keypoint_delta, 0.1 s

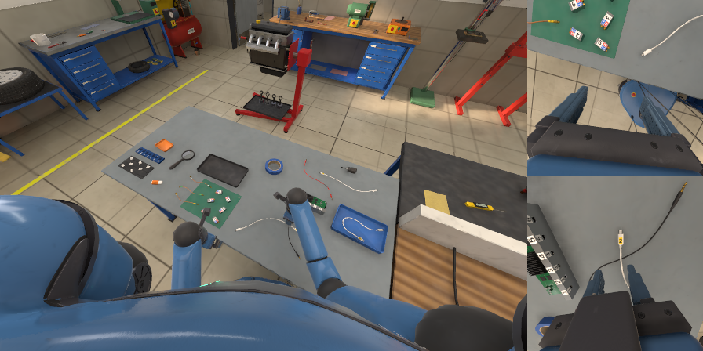R 131 805 328, 3 100 4, -49 6 -87, 44. L -225 733 211, -2 97 23, 92 11 -38, 94. Base. Camera 873, 0 81 58, 100 0 0

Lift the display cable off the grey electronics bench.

R480509509496503491494498492 L500500500 B500500500
